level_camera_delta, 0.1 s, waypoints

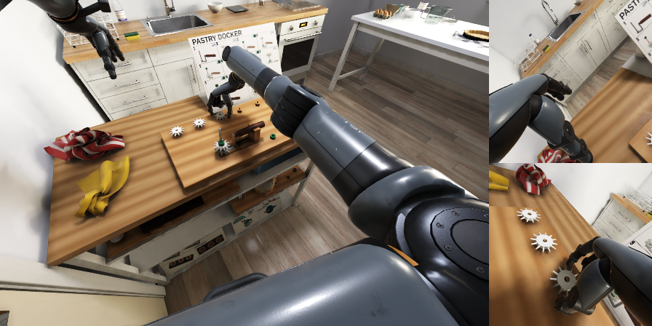R -100 465 629, -7 98 -20, -92 2 39, 37, tips 17 9 123, 27 83 125, 6 43 75, -13 40 66. L -386 241 557, 0 100 0, 31 0 -95, 96, tips 17 13 122, 29 -106 123, 6 -107 125, -18 -107 121. Camera 520, 0 79 61, 100 0 0

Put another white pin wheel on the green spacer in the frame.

R499507499506501498499t500500500i500500500m500500499r500500499 L500500500
